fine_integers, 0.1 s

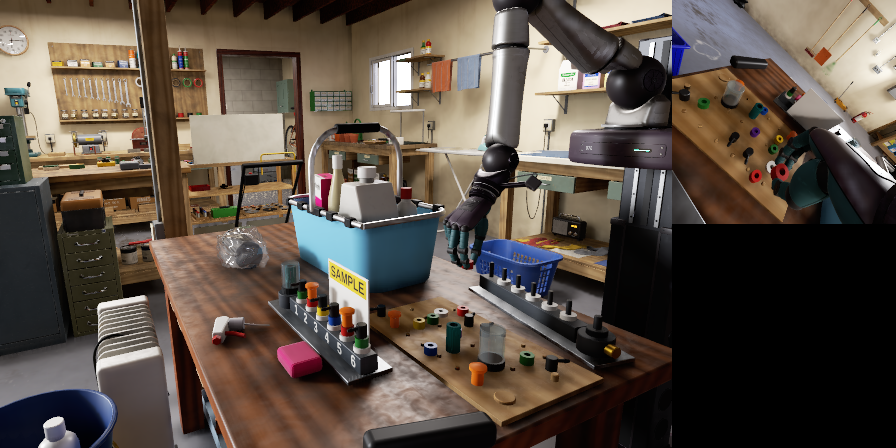R 492 -56 130, 0 -1 -100, 99 14 0, 16, tips 15 32 124, 24 63 125, 6 63 125, -10 41 58, -21 41 52. Base. Camera 1166 652 435, -44 -87 -22, -89 45 -3
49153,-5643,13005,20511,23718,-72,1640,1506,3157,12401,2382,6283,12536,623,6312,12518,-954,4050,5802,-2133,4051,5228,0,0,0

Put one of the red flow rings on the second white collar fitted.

44737,-510,14063,18455,25439,34,186,1659,4235,12099,2276,5680,12365,607,5815,12329,-958,4096,5757,-2110,4081,5177,-6,-1,-1
